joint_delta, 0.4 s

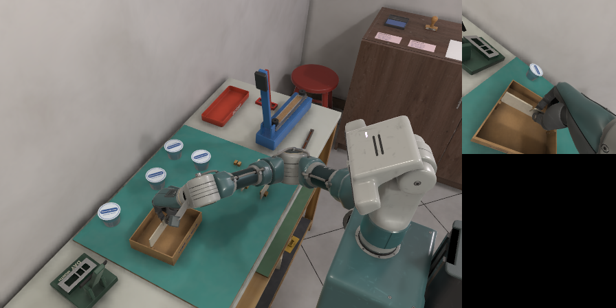R joints 57 31 -61 108 26 -87 62, 589 -36 883, 11 0 -99, 99 -1 11, 0, tips 15 40 124, 16 54 126, 6 44 67, -10 41 59, -21 40 54. Torso joints 633. Base. Camera 94 513 1838, 33 -64 -69, -88 -47 1

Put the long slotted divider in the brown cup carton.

R493500497494492510500500t501506498i501493498m500500500r501500500l501500500 B500500500
